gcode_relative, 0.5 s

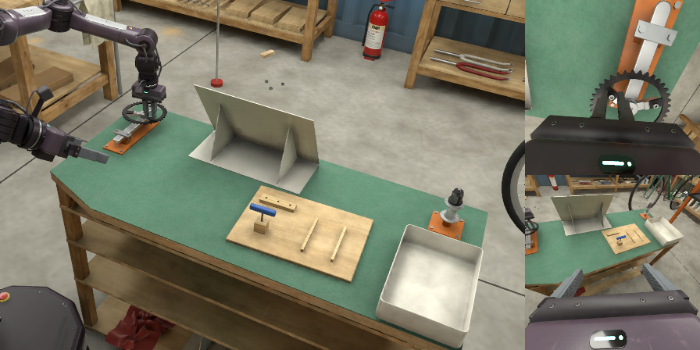R 451 -211 1260, 67 45 -59, 67 -72 20, 110. L 469 507 909, 0 0 -100, -96 29 0, 18. Base. Camera 766 -1221 1992, 6 79 -61, 100 -2 7

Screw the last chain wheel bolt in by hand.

T2 G91 G1 X0.3 Y-0.3 Z-0.1 A-0.1 B-0.2 C0.0 S6.0
